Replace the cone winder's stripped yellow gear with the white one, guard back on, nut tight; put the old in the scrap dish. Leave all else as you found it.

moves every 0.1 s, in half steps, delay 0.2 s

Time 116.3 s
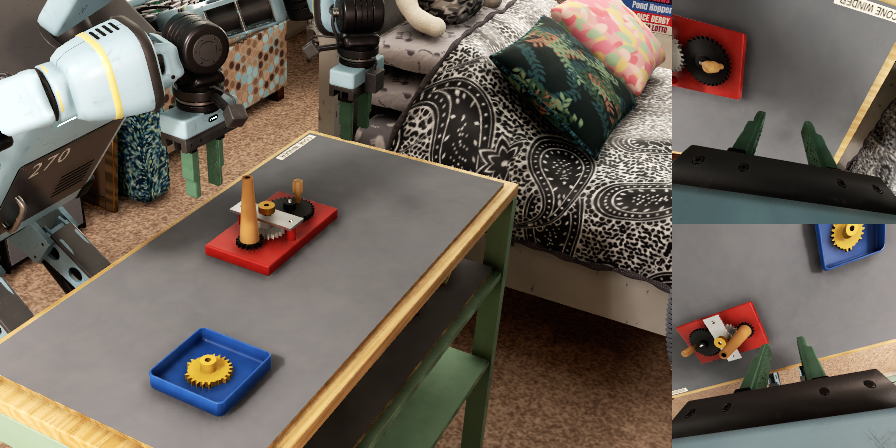C530 R456653537501600500444501417036e389613500 L512665616500600500549500587051e488623687

hold
hold
hold
hold
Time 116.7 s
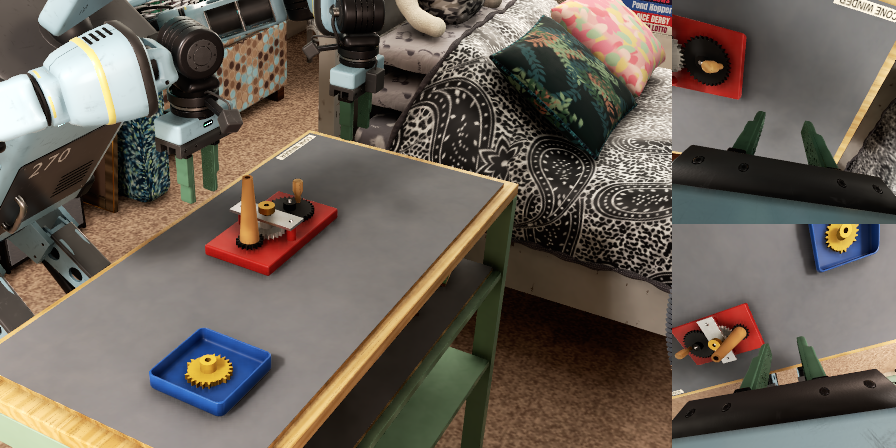C530 R455654536500600500444500417036e388613499 L512665616500600500549500587051e488623687

hold
hold
hold
hold
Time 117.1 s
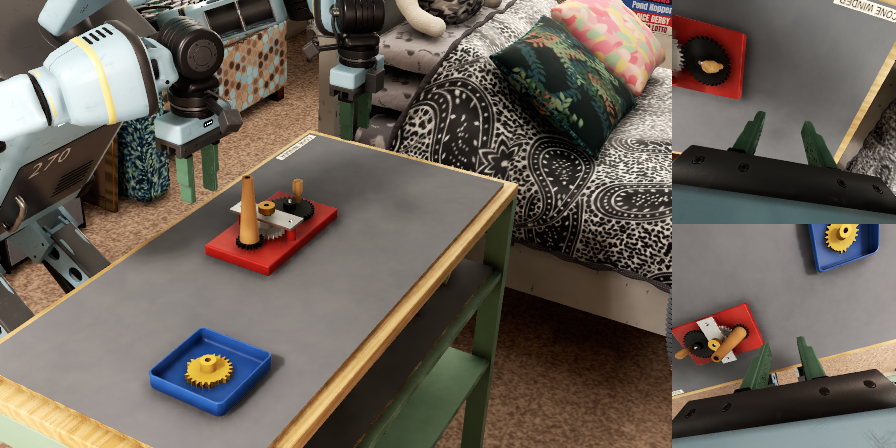C530 R455654536500600500444500417036e388613499 L512665616500600500549500587051e488623687

hold
hold
hold
hold
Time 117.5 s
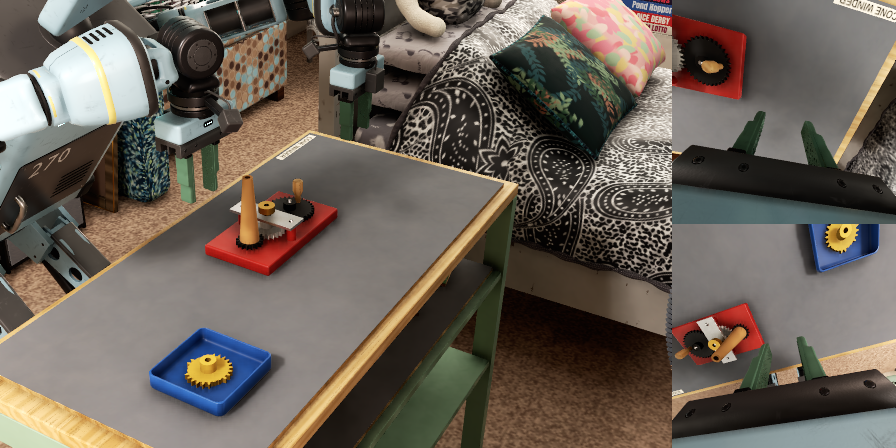C530 R455654536500600500444500417036e388613499 L512665616500600500549500587051e488623687

done
